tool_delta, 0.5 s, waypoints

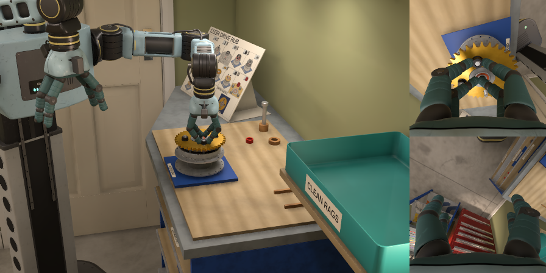R -277 413 1046, 0 100 0, 72 0 69, 112, tips 19 -66 131, 19 66 131, -19 66 131, -19 -66 131. L -2 648 1434, -1 100 7, -100 -1 0, 12, tips 19 13 131, 19 -14 131, -19 -4 128, -19 7 129. Base. Camera 785, 0 41 91, 100 0 0

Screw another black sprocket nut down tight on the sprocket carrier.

R500500500500500500500 L511482499510499632488t500489495i500517493m500509496r500491496 B500500500
